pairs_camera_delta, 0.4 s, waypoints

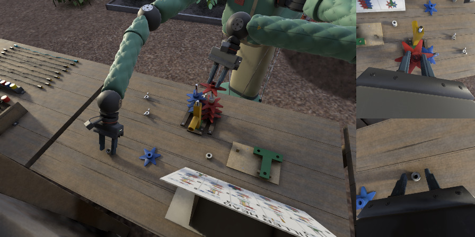R -293 129 774, -17 92 35, -92 -27 28, 47. L 140 -140 723, -33 85 41, -73 -51 45, 27. Camera 698, -6 -61 -79

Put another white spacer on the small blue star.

R: position x=+2 y=+1 z=+2 rotation rx=+0.1 ry=+0.3 rz=+0.4 grip=-40 | L: position x=+1 y=+5 z=+3 grip=-27
